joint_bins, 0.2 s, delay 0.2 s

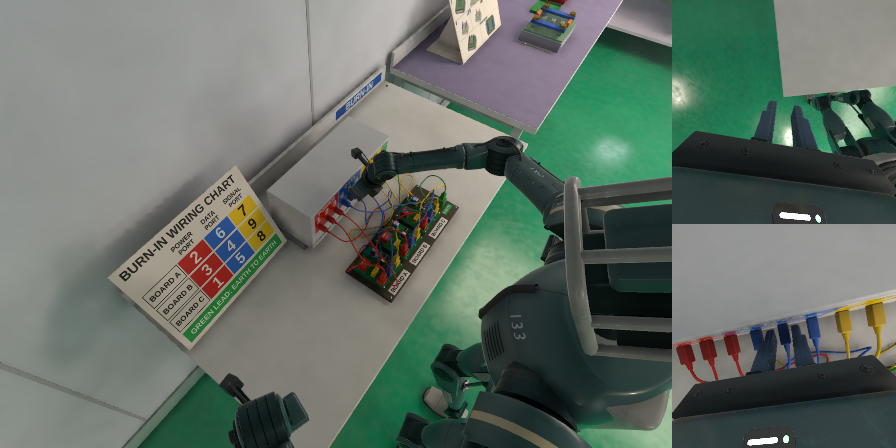R joints 70 45 -81 81 58 -63 45, 614 -282 107, 44 -3 -90, -7 -100 0, 22. L joints 76 81 -58 115 94 -102 12, 380 380 293, 8 -3 -100, -38 -92 0, 22. Torso joints 461. Base. Camera 250 397 1055, 30 -48 -82, -84 -54 1

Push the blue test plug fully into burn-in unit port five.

135 137 130 146 132 117 130 51 128 128 128 128 128 128 128 51 128 128 128 128
